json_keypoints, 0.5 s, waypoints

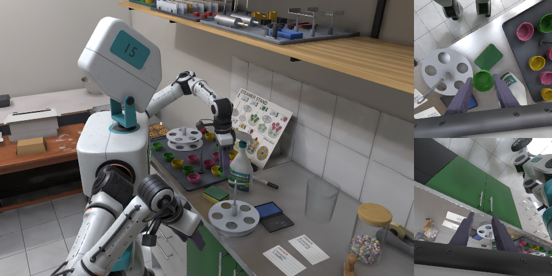R 263 -369 212, 34 37 -87, -73 68 0, 44. L 428 86 156, 8 1 -100, -6 100 1, 50. Base. Camera 197 -1117 878, 12 89 -43, 99 -12 2
{"right": {"points": [222.5, -412.8, 315.8, 286.5, -390.6, 211.8, 240.1, -346.9, 212.1]}, "left": {"points": [418.9, 84.7, 276.0, 426.4, 120.9, 156.6, 430.6, 51.2, 156.1]}, "base": [0.0, 0.0, 0.000]}

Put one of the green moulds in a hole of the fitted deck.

{"right": {"points": [222.5, -413.0, 315.7, 286.6, -390.5, 211.8, 240.1, -346.9, 212.1]}, "left": {"points": [496.2, -9.8, 235.0, 501.5, 21.9, 115.0, 490.6, -41.6, 115.1]}}
